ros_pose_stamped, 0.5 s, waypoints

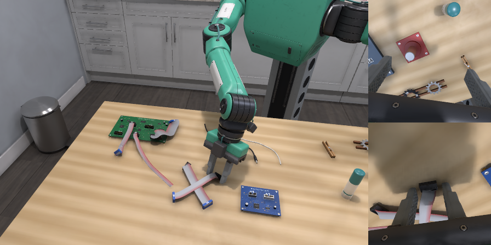R 745 203 15, 32 1 -95, -4 100 0, 37. L 464 523 188, 0 0 -100, 0 -100 0, 110. Camera 1176 503 603, -56 -56 -61, -70 71 -1
right_pose: {position: {x: 0.7446, y: 0.2033, z: 0.0146}, orientation: {x: -0.022, y: 0.986, z: 0.003, w: 0.162}}
right_gripper: {position: 0.0369}
left_pose: {position: {x: 0.4635, y: 0.5226, z: 0.1882}, orientation: {x: 1.000, y: 0.000, z: -0.001, w: 0.001}}
left_gripper: {position: 0.1100}

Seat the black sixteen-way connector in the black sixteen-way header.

right_pose: {position: {x: 0.7447, y: 0.2032, z: 0.0131}, orientation: {x: -0.022, y: 0.987, z: 0.003, w: 0.162}}
right_gripper: {position: 0.0193}
left_pose: {position: {x: 0.4638, y: 0.5228, z: 0.1879}, orientation: {x: 1.000, y: 0.000, z: -0.002, w: 0.001}}
